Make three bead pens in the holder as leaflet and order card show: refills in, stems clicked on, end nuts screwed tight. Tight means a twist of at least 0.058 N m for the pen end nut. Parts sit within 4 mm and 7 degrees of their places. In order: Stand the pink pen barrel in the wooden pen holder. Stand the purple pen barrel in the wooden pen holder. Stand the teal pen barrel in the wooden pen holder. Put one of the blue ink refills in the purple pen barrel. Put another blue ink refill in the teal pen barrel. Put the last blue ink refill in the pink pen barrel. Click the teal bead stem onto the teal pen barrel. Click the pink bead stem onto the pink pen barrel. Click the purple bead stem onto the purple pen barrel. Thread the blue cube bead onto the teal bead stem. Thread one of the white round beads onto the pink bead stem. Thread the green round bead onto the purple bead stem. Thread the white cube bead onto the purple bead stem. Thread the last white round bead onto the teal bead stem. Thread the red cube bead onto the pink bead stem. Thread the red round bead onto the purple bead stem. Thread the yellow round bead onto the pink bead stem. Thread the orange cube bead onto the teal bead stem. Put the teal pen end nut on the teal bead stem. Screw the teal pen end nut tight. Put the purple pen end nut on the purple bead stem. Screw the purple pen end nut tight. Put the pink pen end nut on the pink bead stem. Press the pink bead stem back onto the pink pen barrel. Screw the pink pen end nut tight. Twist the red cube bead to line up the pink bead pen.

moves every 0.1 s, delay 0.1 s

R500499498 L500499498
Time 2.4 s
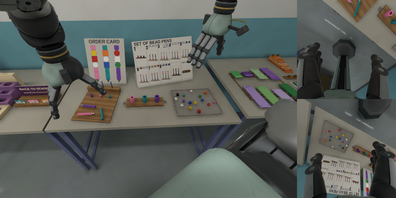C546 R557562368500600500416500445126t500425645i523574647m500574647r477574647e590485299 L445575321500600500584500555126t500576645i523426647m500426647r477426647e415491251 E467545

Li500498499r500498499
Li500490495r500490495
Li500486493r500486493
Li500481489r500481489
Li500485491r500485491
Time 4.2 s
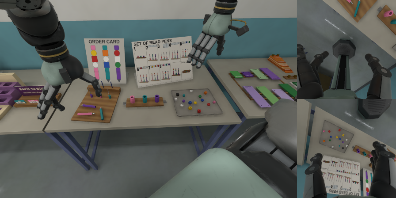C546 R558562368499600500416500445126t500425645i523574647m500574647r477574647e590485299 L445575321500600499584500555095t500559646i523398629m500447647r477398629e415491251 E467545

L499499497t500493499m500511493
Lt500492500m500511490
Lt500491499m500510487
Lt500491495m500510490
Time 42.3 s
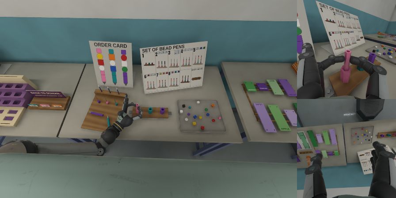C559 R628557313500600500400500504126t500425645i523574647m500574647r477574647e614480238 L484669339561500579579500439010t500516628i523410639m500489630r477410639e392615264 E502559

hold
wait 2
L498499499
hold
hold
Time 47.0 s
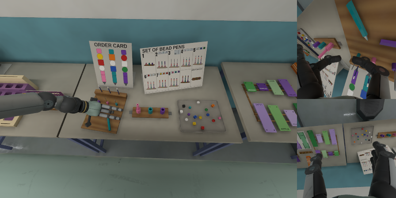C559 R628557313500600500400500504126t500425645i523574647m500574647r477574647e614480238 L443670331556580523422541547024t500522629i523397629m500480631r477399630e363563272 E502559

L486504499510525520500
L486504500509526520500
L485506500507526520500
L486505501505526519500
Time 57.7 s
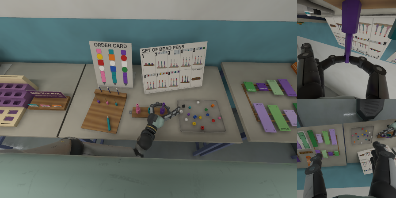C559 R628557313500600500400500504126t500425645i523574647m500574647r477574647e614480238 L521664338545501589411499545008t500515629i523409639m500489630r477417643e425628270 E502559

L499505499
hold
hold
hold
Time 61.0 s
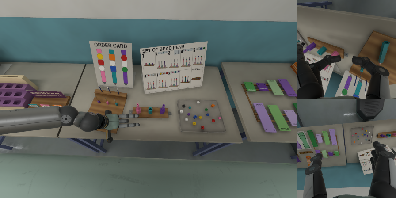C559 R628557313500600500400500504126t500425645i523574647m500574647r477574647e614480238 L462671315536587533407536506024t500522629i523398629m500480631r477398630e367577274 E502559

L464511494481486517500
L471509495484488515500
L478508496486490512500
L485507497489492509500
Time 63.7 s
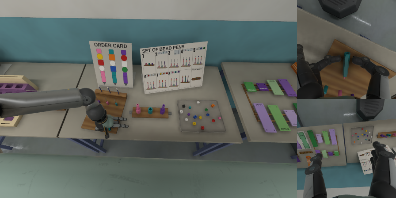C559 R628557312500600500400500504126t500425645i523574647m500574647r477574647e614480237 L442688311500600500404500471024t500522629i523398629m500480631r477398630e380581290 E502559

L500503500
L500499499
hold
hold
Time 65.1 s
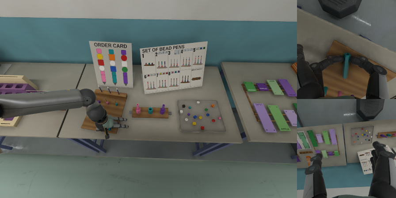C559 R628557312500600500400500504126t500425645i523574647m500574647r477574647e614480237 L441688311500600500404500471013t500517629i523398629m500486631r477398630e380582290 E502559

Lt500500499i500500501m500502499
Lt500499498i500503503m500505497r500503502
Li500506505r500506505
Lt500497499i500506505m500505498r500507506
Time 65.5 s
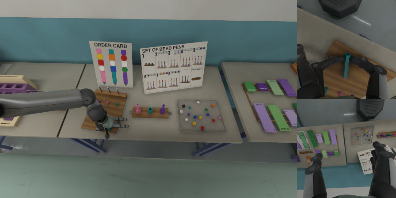C559 R628557312500600500400500504126t500425645i523574647m500574647r477574647e614480238 L441688311500600500404500471011t500517628i523399630m500488630r477401632e380582290 E502559

L499501499i500506505r500504503
Li500506505r500503502
Li500507505
Li500506504r500503502
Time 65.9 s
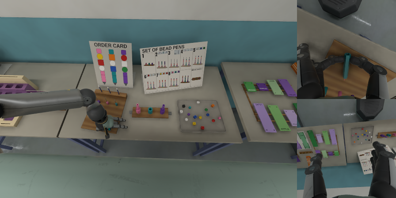C559 R628557312500600500400500504126t500425645i523574647m500574647r477574647e614480238 L441689311500600500404500471010t500516628i523406637m500488630r477408638e380582290 E502559

Lr500504502
Li500504503r500504502
Li500504503r500504502
Li500503502r500505503
Li500500499r500506503
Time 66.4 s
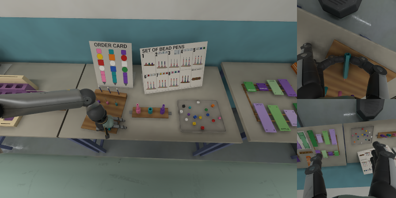C559 R628557312500600500400500504126t500425645i523574647m500574647r477574647e614480238 L441689311500600500404500471010t500516628i523411640m500488630r477411640e380582290 E502559

hold
L499495499i500502501
L499486499i500506503
L495481501
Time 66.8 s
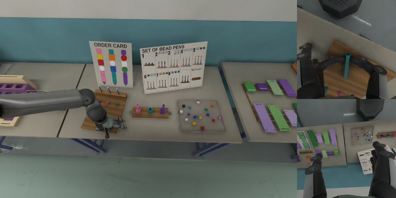C559 R628557312500600500400500504126t500425645i523574647m500574647r477574647e614480238 L441688311500600501404500471010t500516628i523412640m500489630r477416642e379581289 E502559

L485483506499500500500
L478491511
L477501512
L483510508
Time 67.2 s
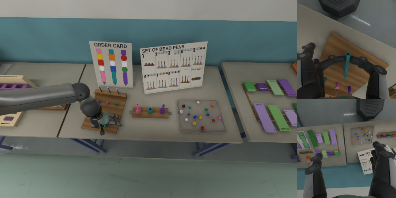C559 R628557312500600500400500504126t500425645i523574647m500574647r477574647e614480237 L437681313500600500404500471010t500516629i523417642m500489630r477417642e375577288 E502559

L492515504501500500500
L498513501
L500507499
hold
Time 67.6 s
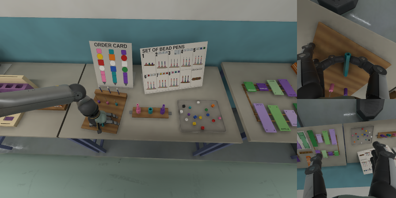C559 R628557312500600500400500504126t500425645i523574647m500574647r477574647e614480237 L432686316500600500404500471010t500516629i523417642m500489630r477417642e375578286 E502559

hold
hold
L500503499
L500499499500500500500
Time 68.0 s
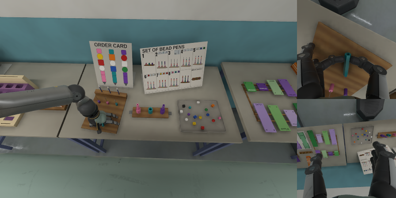C559 R628557313500600500400500504126t500425645i523574647m500574647r477574647e614481238 L432687317502600501404502471010t500516629i523416642m500489630r477417642e374578285 E502559

L500499499500500501500
hold
hold
hold
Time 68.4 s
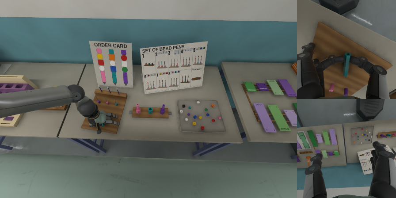C559 R628557313500600500400500504126t500425645i523574647m500574647r477574647e614480238 L432686316502600501404502471010t500516629i523417642m500489630r477417642e374577285 E502559

hold
L500500499499500501500
L500500498499500502500t500499500m500501500
Lt500501500m500499500
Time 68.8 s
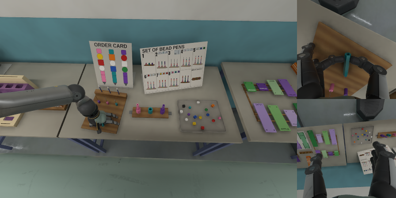C559 R628557312500600500400500504126t500425645i523574647m500574647r477574647e614480238 L432686316501600500404501471010t500516629i523417642m500489630r477417642e374578285 E502559

hold
Lt500501500
Lt500502500m500499500
Lt500504500m500497500
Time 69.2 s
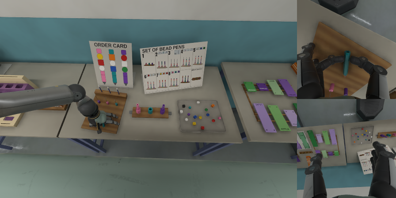C559 R628557312500600500400500504126t500425645i523574647m500574647r477574647e614480238 L432686316501600501404501471012t500517629i523417642m500488630r477417642e375578286 E502559

Lt500505500i500495497m500493500r500493496
Li500489494r500488493
Lt500502500i500487492m500495500r500482488
Li500486490
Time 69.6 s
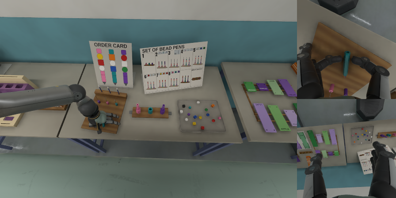C559 R628557312500600500400500504126t500425645i523574647m500574647r477574647e614480238 L432687316500600500404500471022t500521629i523409638m500482630r477408637e375578286 E502559

hold
hold
L500494499
L500487499
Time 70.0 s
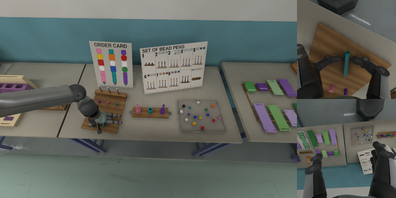C559 R628557312500600500400500504126t500425645i523574647m500574647r477574647e614480237 L432686316500600500404500471024t500522629i523398630m500480630r477398630e375578286 E502559

L499481499
L499478498
L500489498
L500501498r500499499
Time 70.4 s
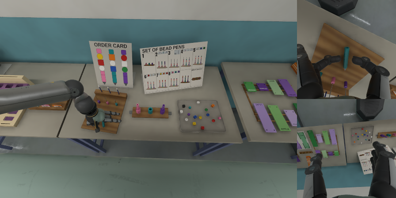C559 R628557312500600500400500504126t500425645i523574647m500574647r477574647e614480238 L432679316500600501404500472024t500522629i523398630m500480630r477398630e373575285 E502559

L500504498499500501500
hold
hold
L500500499
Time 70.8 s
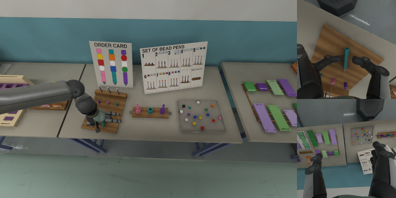C559 R628557312500600500400500504126t500425645i523574647m500574647r477574647e614480237 L432680315499600500404499471024t500522629i523398630m500480630r477398630e374575286 E502559

hold
hold
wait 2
L500501499
L500503499
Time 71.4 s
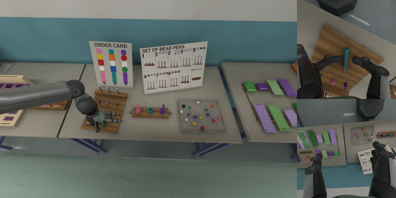C559 R628557312500600500400500504126t500425645i523574647m500574647r477574647e614480237 L432680316499600500404499472024t500522629i523398630m500480630r477398630e374575286 E502559

L500504499
L499505500
L499505500501500499500
L500505499
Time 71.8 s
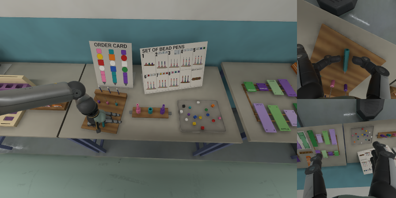C559 R628557312500600500400500504126t500425645i523574647m500574647r477574647e614480238 L432682316499600499404499471024t500522629i523398630m500480630r477398630e374576286 E502559

L500505499
L500505500
L499505500
L499505499
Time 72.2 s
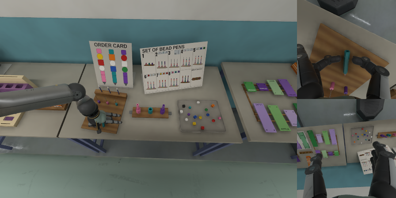C559 R628557312500600500400500504126t500425645i523574647m500574647r477574647e614480238 L432685316500600500404500472024t500522629i523398630m500480630r477398630e375577286 E502559

L500505499
L500505499
L500505499
L500505499
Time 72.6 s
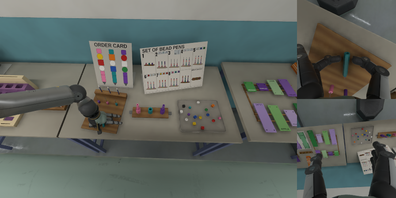C559 R628557312500600500400500504126t500425645i523574647m500574647r477574647e614480237 L432687316500600500404500472024t500522629i523398630m500480630r477398630e375578286 E502559

L500504499
L500503499
L500499499
hold
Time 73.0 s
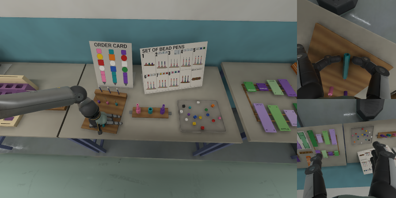C559 R628557312500600500400500504126t500425645i523574647m500574647r477574647e614480238 L432689316500600500404500471024t500522628i523398630m500480630r477398630e375579286 E502559

hold
hold
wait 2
Lt500499500m500501500r500499499
Lt500495500m500504500
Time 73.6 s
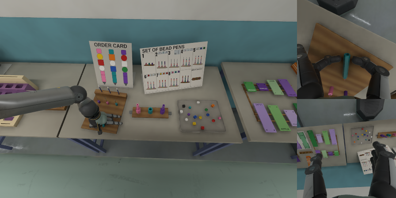C559 R628557312500600500400500504126t500425645i523574647m500574647r477574647e614480238 L432688316500600500404500472025t500522629i523398630m500480630r477398630e375579286 E502559

Lm500505500
hold
Lt500497500m500505500
Lt500497500m500505500
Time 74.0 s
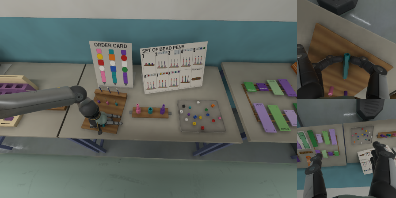C559 R628557312500600500400500504126t500425645i523574647m500574647r477574647e614480237 L432688316500600500404500472016t500518629i523398630m500484630r477399631e375579285 E502559

Lt500497500m500505500
Lt500501500m500501500
L500501499t500500499i500501500m500503498r500499499
Lt500498498i500504503m500504497r500503502
Li500506505r500505504
